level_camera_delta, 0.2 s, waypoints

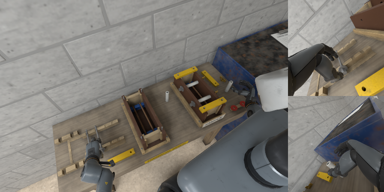R 508 842 623, -54 21 82, 83 1 55, 60, tips 17 9 124, 27 86 125, 6 85 125, -13 40 67. L -330 860 261, -10 96 24, 34 26 -90, 55, tips 17 -11 123, 27 -82 125, 6 -82 125, -13 -40 66. Base. Camera 931, -8 82 57, 100 10 0

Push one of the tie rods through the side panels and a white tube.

R500501501500500500496t500503500i500496500m500495500r500500500 L500501500500500500494t500494500i500505500m500505500r500500500 B500500500
